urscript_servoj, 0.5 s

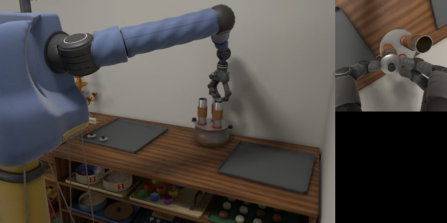R joints 110 48 -125 77 -68 19 63, 887 -511 289, 5 7 -100, 55 83 9, 44, tips 0 -35 160, 15 32 160, -15 31 160. Torso joints 815. Base. Camera -838 -1065 823, 84 43 -32, 46 -89 -1
servoj([1.9134, 0.8321, -2.1806, 1.3461, -1.1913, 0.3283, 1.1046])
rq_move(181)
set_thumb([0.000, -0.035, 0.160])
set_index([0.015, 0.032, 0.160])
set_middle([-0.015, 0.031, 0.160])
set_torso([0.815])
set_base([0.000, 0.000, 0.0000])

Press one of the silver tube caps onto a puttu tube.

servoj([1.9073, 0.8427, -2.1743, 1.3618, -1.1821, 0.3185, 1.1133])
rq_move(206)
set_thumb([0.000, -0.017, 0.153])
set_index([0.015, 0.014, 0.152])
set_middle([-0.015, 0.015, 0.154])
set_base([0.000, 0.000, -0.0004])
